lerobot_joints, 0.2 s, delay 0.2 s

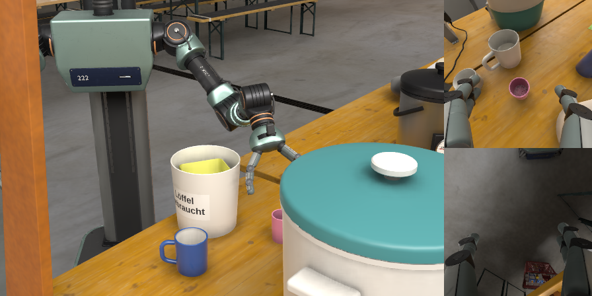R joints 57 0 58 0 -115 -90, 656 -238 89, 0 0 -100, 0 100 0, 126, tips 0 -75 146, 12 74 147, -12 74 147. L joints 38 32 83 23 -77 86, 704 488 146, 68 17 -71, 10 -98 -15, 125, tips 0 71 145, 12 -70 146, -12 -71 146. Torso joints 588. Camera 1894 291 771, -91 5 -40, 6 100 -1
{"right_j1.pos": 56.9, "right_j2.pos": 0.1, "right_j3.pos": 58.4, "right_j4.pos": 0.0, "right_j5.pos": -115.3, "right_j6.pos": -90.0, "right_grip.pos": 100, "right_thumb_x.pos": 0.0, "right_thumb_y.pos": -74.9, "right_thumb_z.pos": 145.6, "right_index_x.pos": 11.5, "right_index_y.pos": 73.6, "right_index_z.pos": 146.7, "right_middle_x.pos": -11.5, "right_middle_y.pos": 73.6, "right_middle_z.pos": 146.7, "left_j1.pos": 37.6, "left_j2.pos": 32.4, "left_j3.pos": 82.8, "left_j4.pos": 22.7, "left_j5.pos": -76.8, "left_j6.pos": 86.5, "left_grip.pos": 99, "left_thumb_x.pos": 0.0, "left_thumb_y.pos": 71.2, "left_thumb_z.pos": 145.5, "left_index_x.pos": 11.5, "left_index_y.pos": -70.1, "left_index_z.pos": 146.4, "left_middle_x.pos": -11.5, "left_middle_y.pos": -70.9, "left_middle_z.pos": 146.3, "t1.pos": 588.0}

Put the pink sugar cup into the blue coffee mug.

{"right_j1.pos": 56.9, "right_j2.pos": 0.0, "right_j3.pos": 58.5, "right_j4.pos": 0.0, "right_j5.pos": -115.3, "right_j6.pos": -90.0, "right_grip.pos": 100, "right_thumb_x.pos": 0.0, "right_thumb_y.pos": -74.9, "right_thumb_z.pos": 145.6, "right_index_x.pos": 11.5, "right_index_y.pos": 73.6, "right_index_z.pos": 146.8, "right_middle_x.pos": -11.5, "right_middle_y.pos": 73.6, "right_middle_z.pos": 146.8, "left_j1.pos": 37.7, "left_j2.pos": 32.4, "left_j3.pos": 82.8, "left_j4.pos": 22.8, "left_j5.pos": -76.9, "left_j6.pos": 86.4, "left_grip.pos": 99, "left_thumb_x.pos": 0.0, "left_thumb_y.pos": 71.3, "left_thumb_z.pos": 145.4, "left_index_x.pos": 11.5, "left_index_y.pos": -70.8, "left_index_z.pos": 146.5, "left_middle_x.pos": -11.5, "left_middle_y.pos": -71.3, "left_middle_z.pos": 145.7, "t1.pos": 581.5}
